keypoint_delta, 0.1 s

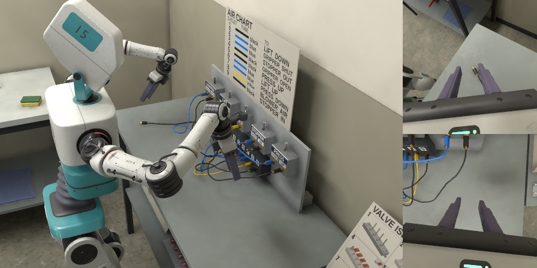R 119 930 1268, 27 96 8, 26 0 -96, 46. L -264 1007 1980, -51 86 10, 40 13 91, 44. Base. Camera 2010, 0 52 85, 100 -1 0

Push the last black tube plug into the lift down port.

L495542520483501472513499463
